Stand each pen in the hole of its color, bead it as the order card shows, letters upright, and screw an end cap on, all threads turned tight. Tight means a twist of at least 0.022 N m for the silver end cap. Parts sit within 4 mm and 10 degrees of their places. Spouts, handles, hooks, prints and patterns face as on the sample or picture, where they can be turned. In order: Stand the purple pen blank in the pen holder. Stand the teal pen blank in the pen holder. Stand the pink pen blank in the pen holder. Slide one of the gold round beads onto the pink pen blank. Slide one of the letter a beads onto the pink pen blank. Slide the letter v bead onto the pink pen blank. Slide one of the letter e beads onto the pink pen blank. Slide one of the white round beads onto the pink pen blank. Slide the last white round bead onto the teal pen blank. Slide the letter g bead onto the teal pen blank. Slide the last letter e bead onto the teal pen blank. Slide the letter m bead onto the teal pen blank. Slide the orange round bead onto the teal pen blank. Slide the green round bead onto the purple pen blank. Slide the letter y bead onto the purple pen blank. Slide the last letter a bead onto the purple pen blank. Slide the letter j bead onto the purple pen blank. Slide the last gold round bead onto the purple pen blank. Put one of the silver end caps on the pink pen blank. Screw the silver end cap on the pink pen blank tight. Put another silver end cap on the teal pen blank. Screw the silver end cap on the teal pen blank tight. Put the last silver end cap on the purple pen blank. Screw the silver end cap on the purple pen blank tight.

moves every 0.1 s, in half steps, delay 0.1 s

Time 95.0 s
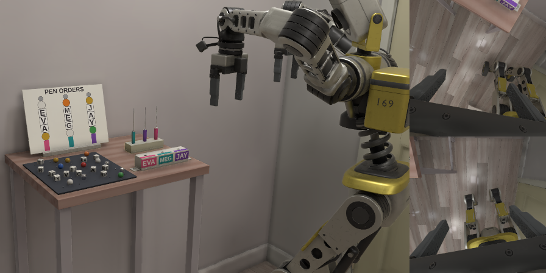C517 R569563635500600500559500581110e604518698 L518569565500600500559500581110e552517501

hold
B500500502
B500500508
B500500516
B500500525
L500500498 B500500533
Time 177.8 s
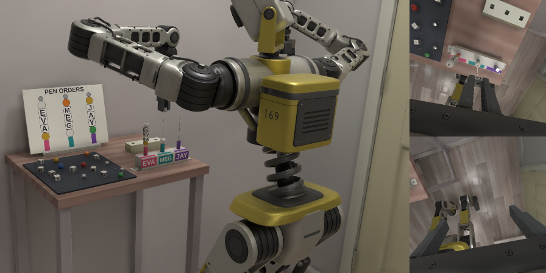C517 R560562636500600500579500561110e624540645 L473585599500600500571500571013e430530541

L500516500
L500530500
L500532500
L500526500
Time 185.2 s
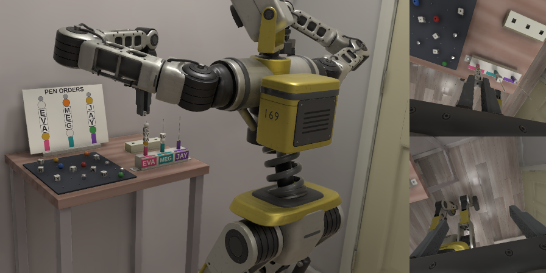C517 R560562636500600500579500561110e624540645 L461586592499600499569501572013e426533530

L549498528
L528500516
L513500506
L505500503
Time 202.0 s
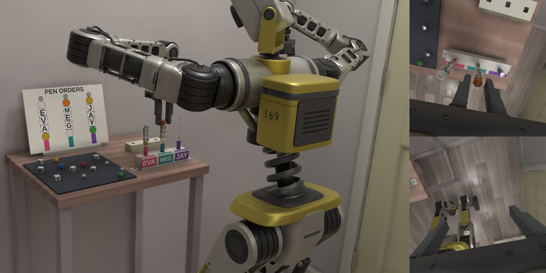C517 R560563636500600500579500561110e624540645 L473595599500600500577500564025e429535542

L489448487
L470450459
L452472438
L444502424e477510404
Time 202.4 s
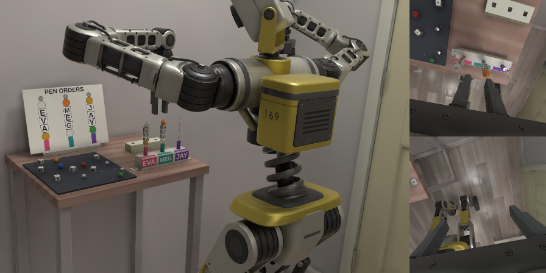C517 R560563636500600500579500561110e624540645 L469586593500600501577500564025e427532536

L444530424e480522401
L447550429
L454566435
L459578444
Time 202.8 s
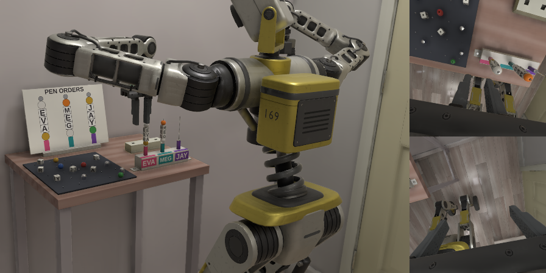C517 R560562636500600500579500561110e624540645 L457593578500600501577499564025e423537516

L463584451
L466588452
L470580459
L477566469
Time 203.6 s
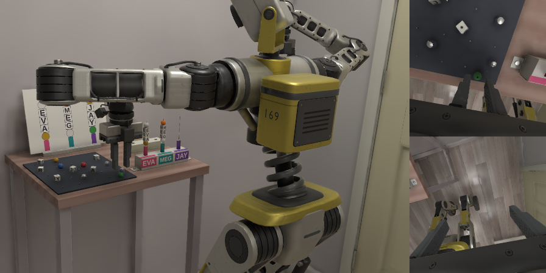C517 R560562636500600500579500561110e624540645 L446621564500600500577500564025e424550496

L500500500
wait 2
L500512500
L500524500
L500528500
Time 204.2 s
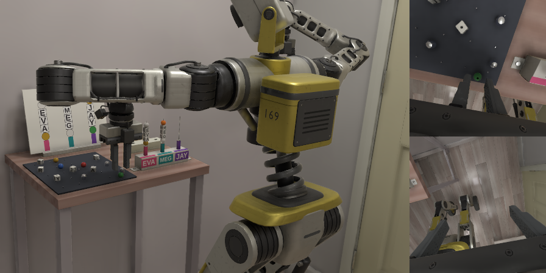C517 R560562636500600500579500561110e624540645 L446622564500600500577500564025e424551496

L500524500e497500511
L500516500
L498504501500500500500
hold
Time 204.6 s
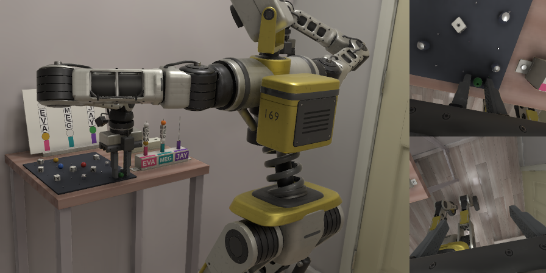C517 R560563636500600500579500561110e624540645 L446627564500600500577500564025e424551498

L500500500500500500475
hold
hold
hold
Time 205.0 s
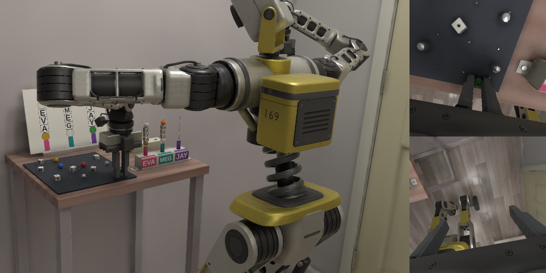C517 R560562636500600500579500561110e624540645 L446627564500600500577500564014e424551498

L500496500
L500476500
L501450502
L511424513
L523412526
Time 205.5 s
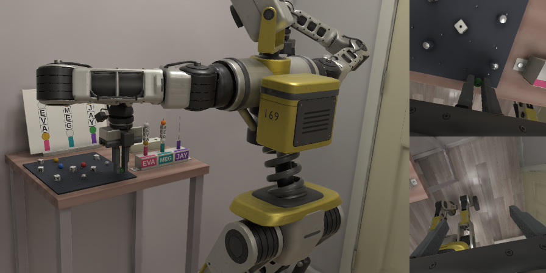C517 R560562636500600500579500561110e624540645 L446621564500600500577500564014e424550497

L534410539
L540414546
L544420551e496456571
L545426555e502450577
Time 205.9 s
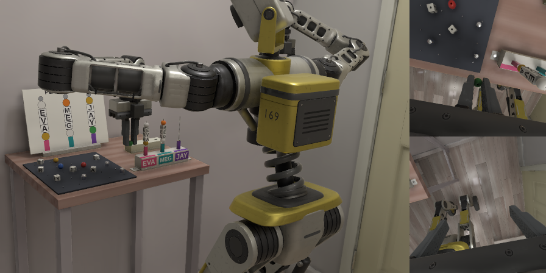C517 R560563636500600500579500561110e624540645 L453602571500600500577500564014e423544506

L552436563
L558448569
L562464574
L565478578
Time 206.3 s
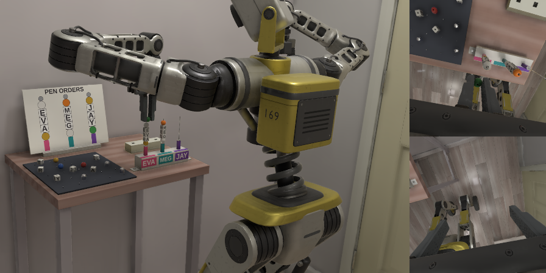C517 R560563636500600500579500561110e624540645 L464588584500600500577500564014e424534524

L568492579e537478601
L565500578e540484592
L555502566e540492577
L541502550e531498555
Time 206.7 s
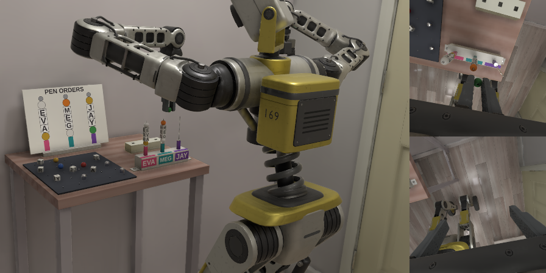C517 R560563636500600500579500561110e624540645 L480586603500600500577501564014e434529550

L525502532
L514502517
hold
hold
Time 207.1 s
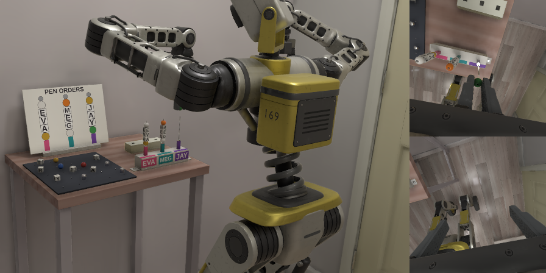C517 R560562636500600500579500561110e624540645 L485586609500600500577500564014e437529555

hold
L498514501
L499528503
L500530500
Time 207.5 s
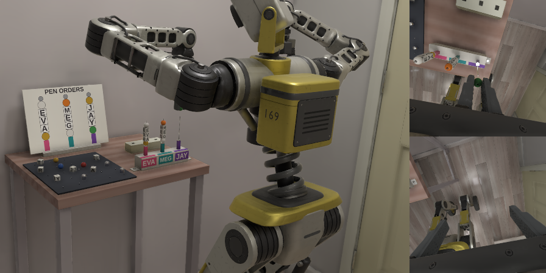C517 R560562636500600500579500561110e624540645 L485587609500600500577500564014e437530555

L500526500
L500536500
L500550500
L500566500
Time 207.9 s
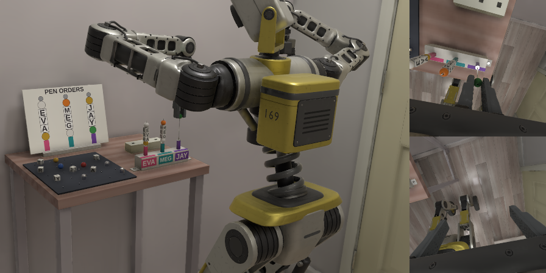C517 R560562636500600500579500561110e624540645 L484594609500600500577500564014e436533556

L500572500e499532509
L500558500e500522506
L500538500
L500518500
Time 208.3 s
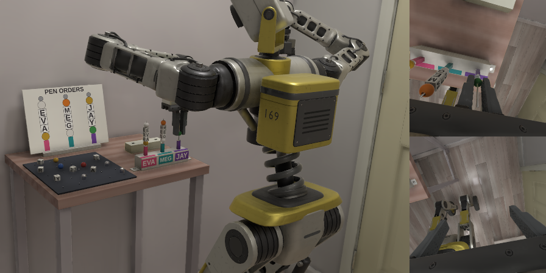C517 R560563636500600500579500561110e624540645 L484608609500600500577500564014e436540557

hold
hold
L500500500500500500511
hold
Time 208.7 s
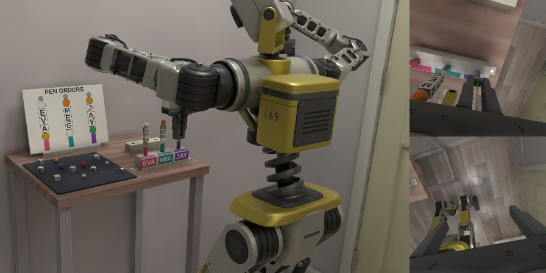C517 R560562636500600500579500561110e624540645 L485610609500600500577500564014e436541558

hold
hold
L500486500
L500462500
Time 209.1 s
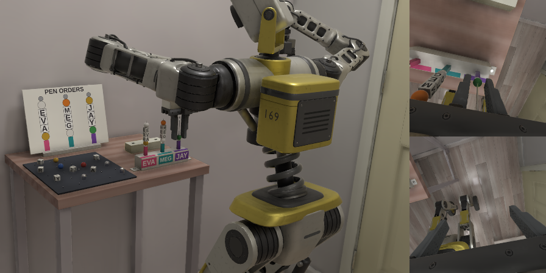C517 R560563636500600500579500561110e624540645 L485609609500600500577500564025e436540557

L500434500
L500410500
L489406493
L470418478e487460460
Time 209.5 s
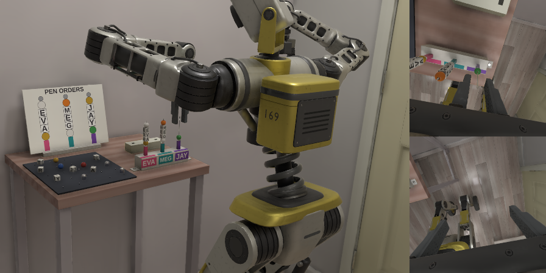C517 R560563636500600500579500561110e624540645 L484594609500600501577500564025e436535556

L446446463e474474439
L428476448
L417500439
L414512437498502501500
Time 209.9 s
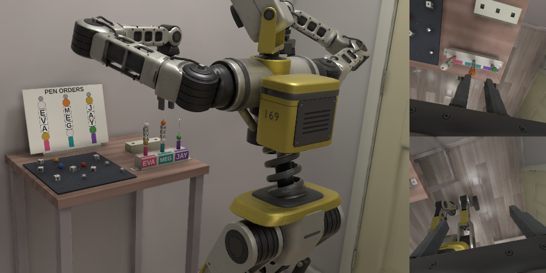C517 R560563636500600500579500561110e624540645 L472585600500600501577500564025e431530544

L415520439498502501500
L418526441
L418534441e485524410
L420540442
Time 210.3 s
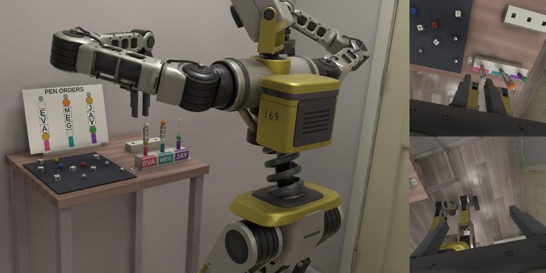C517 R560563636500600500579500561110e624540645 L454589587500600500578500563025e424536524

L421542444500502500500
L423546445
L423546445
L423546445
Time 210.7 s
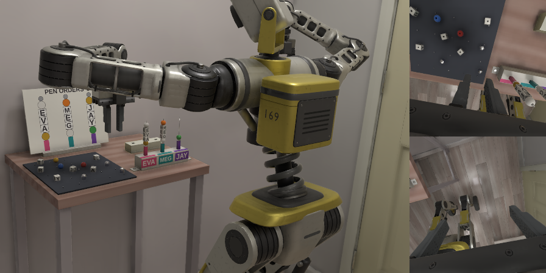C517 R560562636500600500579500561110e624540645 L437599575501600500578499562025e423542506

L421546444
L421546444
L423546443499502503500
L423546445
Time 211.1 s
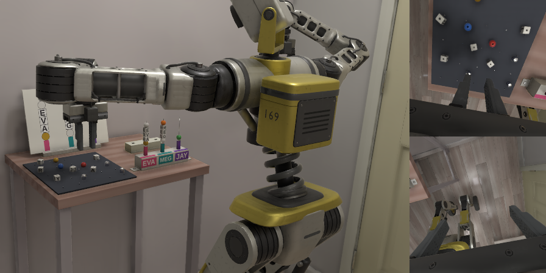C517 R560562636500600500579500561110e624540645 L418610561500600500578500562025e427549490

L430544451500502500500
L443542460
L462536473
L480524485
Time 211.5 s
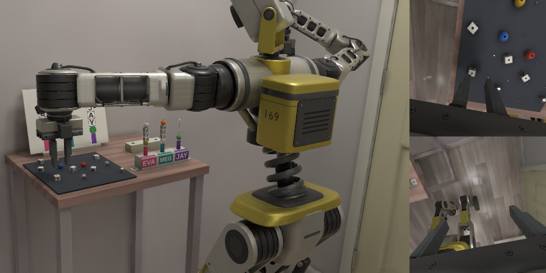C517 R560562636500600500579500561110e624540645 L406618553501600500579500561025e428551485

L494512496
L498504501
hold
hold
hold
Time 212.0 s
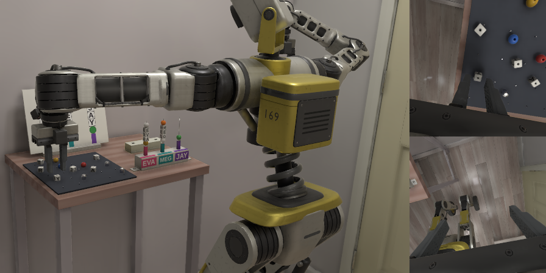C517 R560563636500600500579500561110e624540645 L405621552500600500579500561025e428551485

L502512499
L502522499e497498503
L500526500e497498503
L498520501e496500506
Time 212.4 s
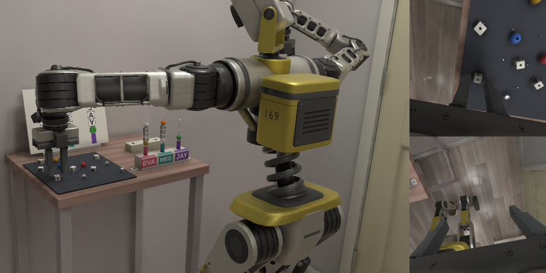C517 R560562636500600500579500561110e624540645 L405624552500600500579500561025e428551485

L500514500e499500503
hold
hold
L500500500500500500475
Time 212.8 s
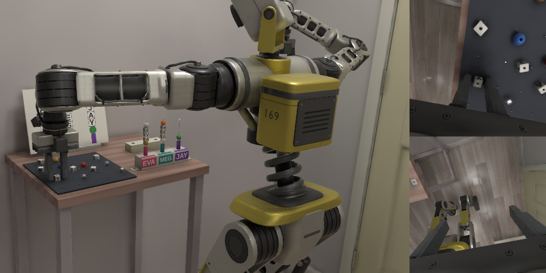C517 R560562636500600500579500561110e624540645 L405626552500600500579500561025e428551486

hold
hold
hold
L500494500
L503472503
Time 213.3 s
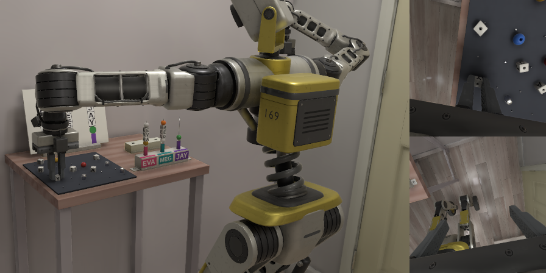C517 R560563636500600500579500561110e624540645 L405626552500600500579500561013e428551486

L511448509
L536436526500498500500
L560434543500496500500
L574438554
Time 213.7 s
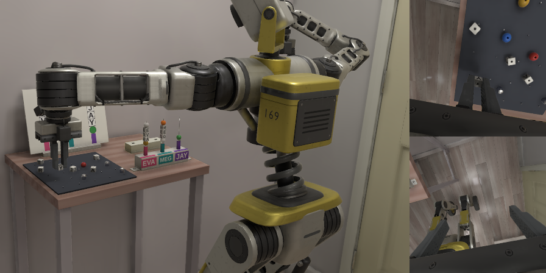C517 R560562636500600500579500561110e624540645 L408617554500600500579500562013e428550486

L579442556500496500500
L579446556e486476547
L579446556499496498500
L579444556499496498500
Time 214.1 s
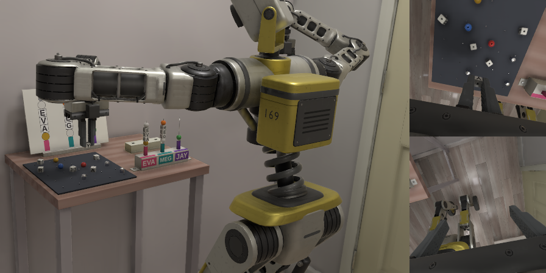C517 R560563636500600500579500561110e624540645 L425604566499600500577500564013e425546494

L580444558500496500500
L582448559500496500500
L582452559499496498500e499462582
L585460561501496497500e507458586
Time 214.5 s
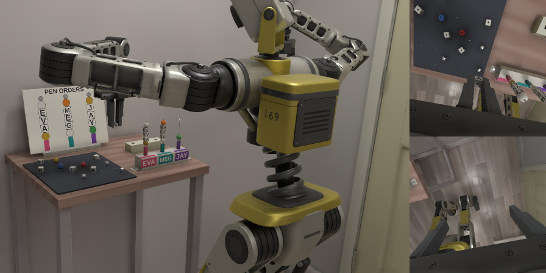C517 R560562636500600500579500561110e624540645 L442592578499600500575501566013e423540509

L586470563502496499500e513464592
L588480564500496500500
L591490565500496500500
L591498567502496499500
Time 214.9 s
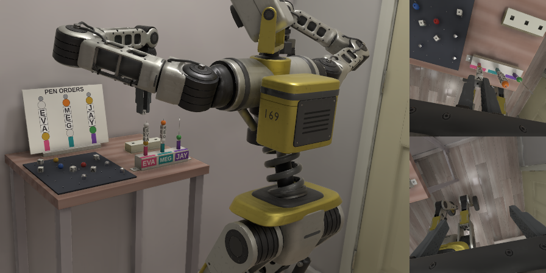C517 R560562636500600500579500561110e624540645 L460585591499600499573501568013e426532529

L588500564502496499500
L577502555e541486579
L562502543501498497500
L538500527
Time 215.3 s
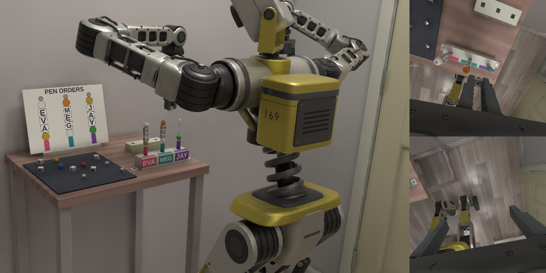C517 R560563636500600500579500561110e624540645 L479585605499600500571501570013e434529549

L520500515
L506500506500500500500
hold
hold
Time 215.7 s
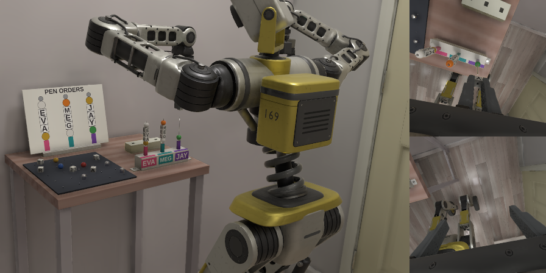C517 R560562636500600500579500561110e624540645 L485585609500600500571500571013e437529555

hold
L499516498
L499530498
L500530500
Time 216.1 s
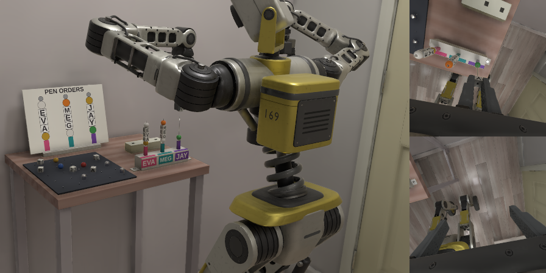C517 R560562636500600500579500561110e624540645 L485587609500600500571500571013e437529555

L500524500
L500532500
L500544500
L500554500
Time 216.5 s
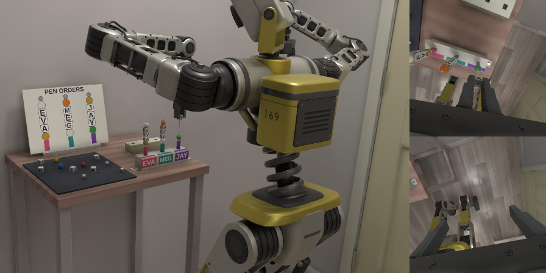C517 R560562636500600500579500561110e624540645 L484594609500600500571500571013e436533555

L500558500e497522505
L500546500
L500530500
L500514500
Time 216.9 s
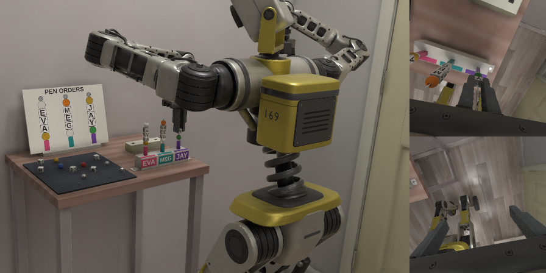C517 R560563636500600500579500561110e624540645 L485605609500600500571500571013e436537557

hold
hold
L500500500500500500512
hold
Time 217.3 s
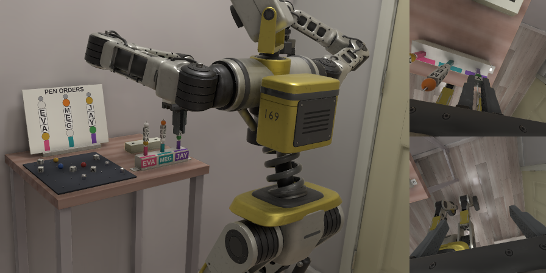C517 R560562636500600500579500561110e624540645 L485606609500600500571500571014e436538557

hold
hold
L500494500
L500470500
L500442500
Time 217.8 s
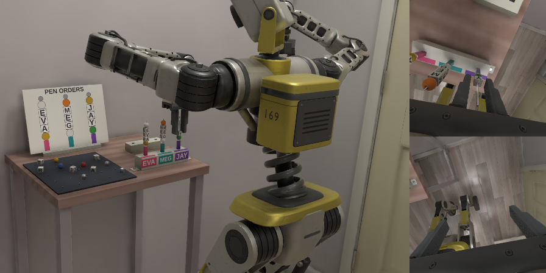C517 R560563636500600500579500561110e624540645 L485605609500600500571500571025e436538557

L497414497
L487404492500502500500
L456430474500512500500e480470452
L424468453500524500500e463492424
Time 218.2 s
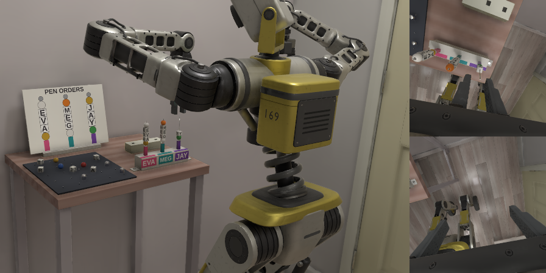C517 R560563636500600500579500561110e624540645 L481586606500600500573500568025e434530551

L407492442500530500500
L404504439500530500500
L405518440498530501500
L408532444498532501500
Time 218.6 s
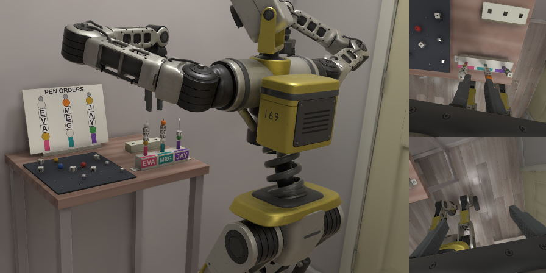C517 R560563636500600500579500561110e624540645 L463586595500600501585499553025e427532535

L413546446498532501500e482534418
L418558449501532502500e489532421
L424568453501532502500
L429576456500530500500
